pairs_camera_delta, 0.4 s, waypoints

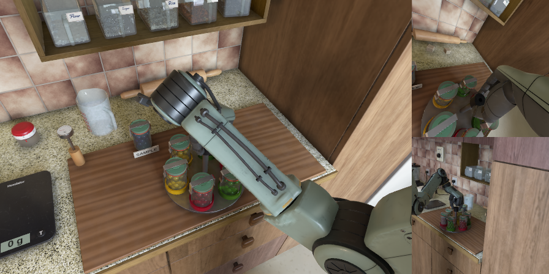R 1 15 670, -4 69 73, 56 -59 58, 16, tips 19 31 148, 20 79 150, 8 54 76, -14 51 68. Base. Camera 654, 4 -69 -73

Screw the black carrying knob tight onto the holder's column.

position x=+0 y=+0 z=-1 rotation rx=+0.6 ry=-10.0 rz=-10.5 grip=+1 thumb thumb_x=+0 thumb_y=-1 thumb_z=+0 index index_x=+0 index_y=+1 index_z=+0 middle middle_x=+0 middle_y=+0 middle_z=+0 ring ring_x=+0 ring_y=+0 ring_z=+0 | base forward=+0 left=+0 turn_left=+0.0
